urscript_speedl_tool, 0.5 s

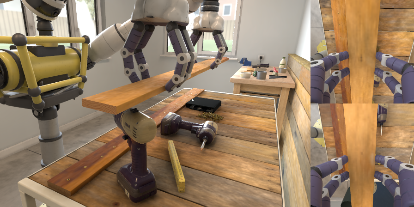R 8 113 603, -3 100 3, 89 4 -45, 80, tips 29 -55 234, 29 51 234, -29 51 234, -29 -55 234. L 246 113 1066, -3 100 1, 89 3 -46, 80, tips 29 53 234, 29 -53 234, -29 -53 234, -29 53 235. Camera 1289, 0 30 96, 100 -1 0

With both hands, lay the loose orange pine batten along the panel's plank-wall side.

speedl(in_tool([-0.005, 0.212, 0.026, -0.30, 0.01, 0.00]), a=5) # right
rq_move(173) # right
set_thumb([0.000, 0.000, 0.000]) # right
set_index([0.000, 0.000, 0.000]) # right
set_middle([0.000, 0.000, 0.000]) # right
set_ring([0.000, 0.000, 0.000]) # right
speedl(in_tool([-0.005, 0.211, 0.027, -0.29, 0.00, 0.00]), a=5) # left
rq_move(173) # left
set_thumb([0.000, 0.000, 0.000]) # left
set_index([0.000, 0.000, 0.000]) # left
set_middle([0.000, 0.000, 0.000]) # left
set_ring([0.000, 0.000, 0.000]) # left
